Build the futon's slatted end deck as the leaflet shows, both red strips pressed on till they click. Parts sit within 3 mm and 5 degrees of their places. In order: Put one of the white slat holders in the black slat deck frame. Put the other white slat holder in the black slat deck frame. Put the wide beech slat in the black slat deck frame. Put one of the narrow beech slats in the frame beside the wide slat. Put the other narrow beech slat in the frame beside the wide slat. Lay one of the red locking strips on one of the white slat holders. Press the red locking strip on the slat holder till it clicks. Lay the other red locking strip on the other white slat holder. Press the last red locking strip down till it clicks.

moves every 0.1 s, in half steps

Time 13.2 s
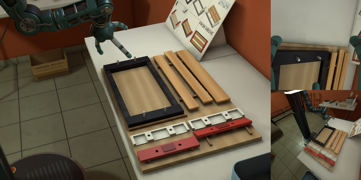C537 R470667554539583540592461491148t500416653i573542653m427542653e399617517

hold
R500494500
R500480500e500482500
R500466500e500464500
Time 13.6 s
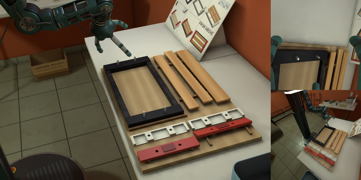C537 R470664554539583540592461491148t500416653i573542653m427542653e399616517

R500464500e500458500
R500474500e500470500
R500488500e500486500
hold
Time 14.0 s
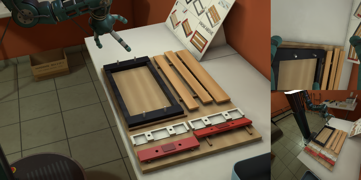C537 R470659554539583540592461491148t500416653i573542653m427542653e399609517

hold
hold
hold
B500500498
B500500491
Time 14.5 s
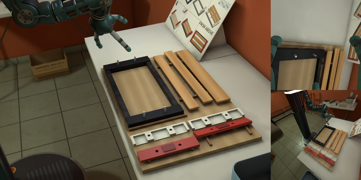C537 R470659554539583540592461491148t500416653i573542653m427542653e399609517

B500500482
B500500472
R500500498 B500500463
B500500455
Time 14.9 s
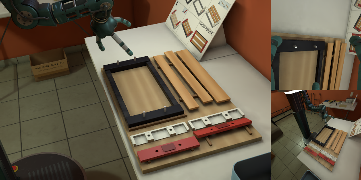C537 R474659545542583537591461484148t500416653i573542653m427542653e400609514

B500500448
B500500442
R500500498 B500500435
B500500430
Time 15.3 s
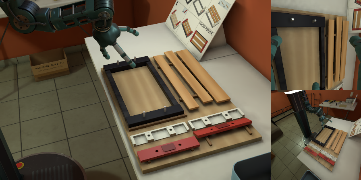C537 R479659524548583529587461469148t500416653i573542653m427542653e401609505

B500500425
B500500422
B500500419
B500500417
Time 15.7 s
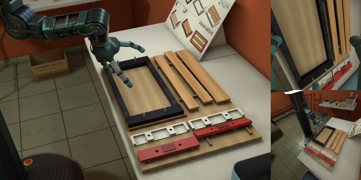C537 R481660493553583517577461450148t500416653i573542653m427542653e401609493

R498498500 B500500416
B500500417
B500500418
R500500500 B500500420
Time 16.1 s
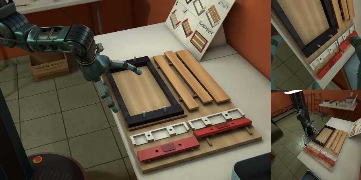C537 R474659462556583504563461433148t500416653i573542653m427542653e397609482

B500500424
B500500429
B500500434
B500500439
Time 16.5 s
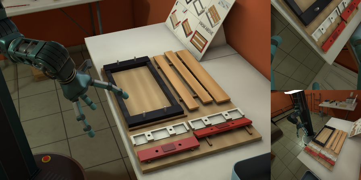C537 R463659436556583492547461421148t500416653i573542653m427542653e391609472

R501500502 B500500447
B500500455
B500500463
B500500471
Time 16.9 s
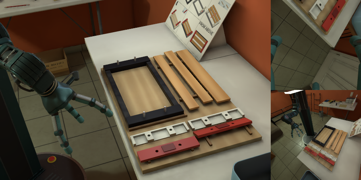C537 R452659421554583484535461415148t500416653i573542653m427542653e386609467

B500500479
B500500488
R501500502 B502500497
B510500505
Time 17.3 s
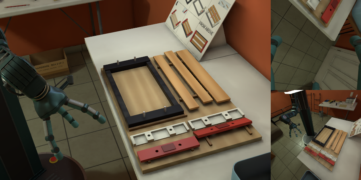C537 R449659417553583482531461414148t500416653i573542653m427542653e385609466

B522500512
B535501517
B545501522
R510506494 B554501524
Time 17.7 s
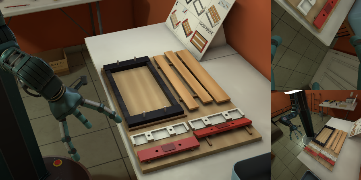C537 R463659414554583484535460415148t500416653i573542653m427542653e397609459

B560501527
B564502530
B565502531
B564502529
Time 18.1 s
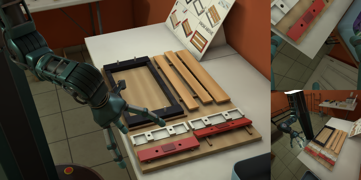C537 R493659408555583489542461418148t500416653i573542653m427542653e423609447

B560502527
B554501524
B545501519
B535501516
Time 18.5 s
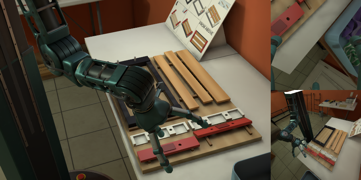C537 R519660404555583493548461422148t500416653i573542653m427542653e445609439

R493496502 B523501512
B510500504
hold
hold
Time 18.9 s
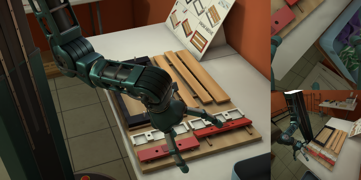C537 R525660404556583494550461423148t500416653i573542653m427542653e451609437

hold
hold
hold
hold
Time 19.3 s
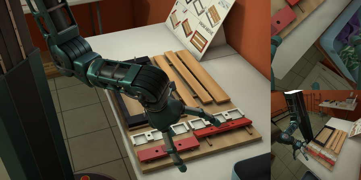C537 R524659404556583494550461423148t500416653i573542653m427542653e451609437

hold
hold
R491502518502504500500t500502500i499499500m501499500
R489506536503508503500t500507500i494497500m506497500
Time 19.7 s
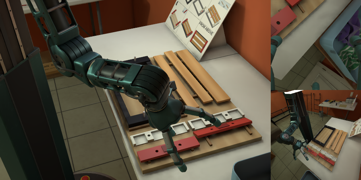C537 R524659405556583494549461422148t500416653i572542653m428542653e451610438

R491506545t500512500i490494500m510494500
R495502546502504499500t500511500i490494500m510494500
R495502546501504496500t500508500i491495500m509495500
R495502546499504496500t500505500i491495500m509495500
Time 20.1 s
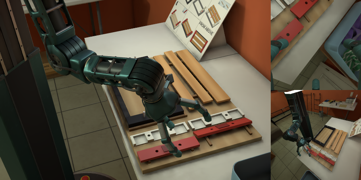C537 R522660415555583493546462420123t500430653i560535653m440535653e445612444

R497500545499502496500t500504500i491495500m509495500
R499500545499502496500t500506500i491495500m509495500
R499500545499504496500t500507500i491495500m509495500
R497500547t500508500i490494500m510494500
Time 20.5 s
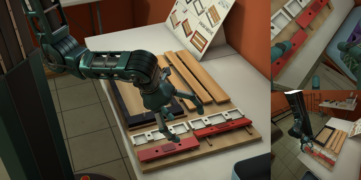C537 R522660425558581490543460419101t500437653i549529653m451529653e440614450

R497500547499502496500t500508500i490494500m510494500
R497502547499502496500t500508500i491495500m509495500
R495502546499502496500t500508500i496497500m504497500
R495502544500504498500t500508500i497498500m503498500
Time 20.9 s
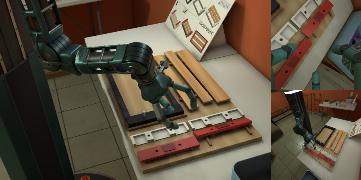C537 R521661435559580489540458418078t500448653i539523653m461523653e434615454

R493504537504506501500t500501500
R490506524505506503500t500509499i487492497m513492497
R486508499508508508500t500502500i500500499m500500499
R483510475512508511500t500502500i501501500m499501500
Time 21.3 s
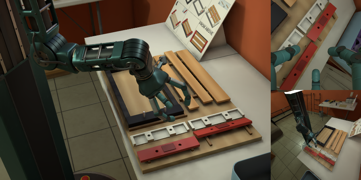C537 R518662440556582488537462415062t500455652i532518651m468518651e431615455

R482510473511508513500t500501500i506503501m494503501
R483510485511510513500
R483510512508510508500
R484510531505510505500
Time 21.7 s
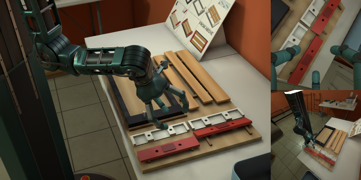C537 R515664437549587491534472410070t500456653i537521652m463521652e433615454

R483510529506510508500
R481512518510512511500
R479512511510512511500
R481512510510512511500
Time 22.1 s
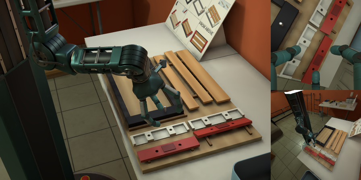C537 R510667442542590492527479406070t500456653i537522652m463522652e430615456

R488506505
R495502503501502502500
hold
hold
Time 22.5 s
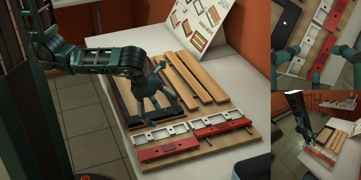C537 R508668443539592493525482405070t500456653i537522652m463522652e430615456

R498500500494486500500
R496500499487470501500
R496498501480458499500
R495496505474450496500
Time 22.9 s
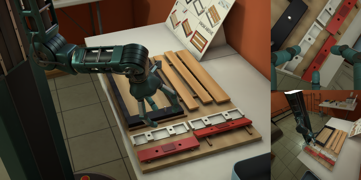C537 R508667443541591493542474413070t500456653i537522652m463522652e431615456

R490496506473448493500
R490496506471448493500
R490496506468448494500
R491496504468450494500
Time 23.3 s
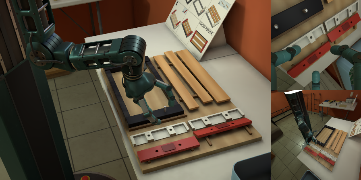C537 R506667444549587491569455443070t500456653i537522652m463522652e427615457

R492496500468450496500
R490496500469450501500
R490498498468448504500
R490500498469448507500
